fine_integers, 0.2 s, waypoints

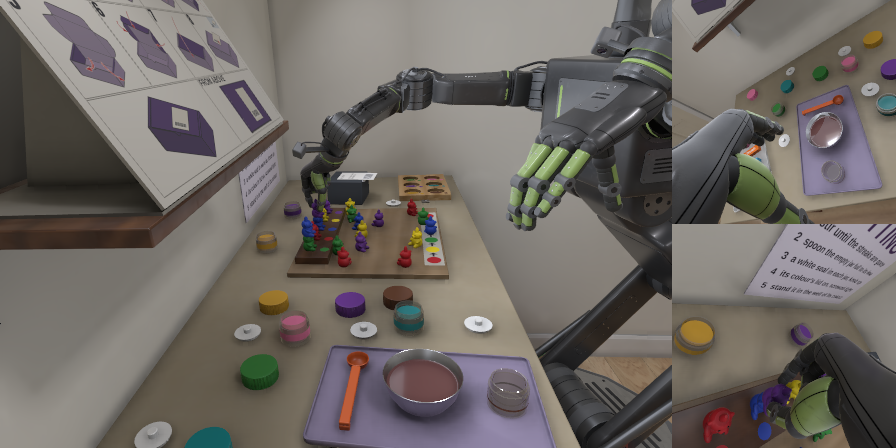R 627 -213 97, 1 -4 -100, 46 -89 4, 11, tips 15 30 124, 16 66 125, 6 45 65, -10 41 58, -22 42 52. L 397 400 273, 0 0 -100, -100 0 0, 96, tips 15 12 123, 21 -106 124, 4 -106 125, -13 -107 122, -28 -104 102. Base. Camera 714 834 458, -12 -92 -37, -99 15 -6
62721,-21296,9700,30142,7295,12,1052,1507,2998,12435,1590,6648,12516,624,4453,6452,-957,4116,5760,-2182,4158,5190,39746,40011,27273,22187,-22199,-2,9600,1505,1197,12309,2110,-10564,12424,396,-10618,12530,-1255,-10691,12154,-2814,-10438,10221,0,0,0

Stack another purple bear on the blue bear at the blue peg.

62735,-21278,9845,30145,7290,13,2171,1507,2085,12438,1553,7199,12527,624,4303,6952,-1007,4168,6062,-2132,4058,5540,39738,39999,27280,22195,-22205,-1,9600,1504,1197,12309,2110,-10564,12424,396,-10618,12530,-1255,-10691,12154,-2814,-10438,10221,-12,-13,0
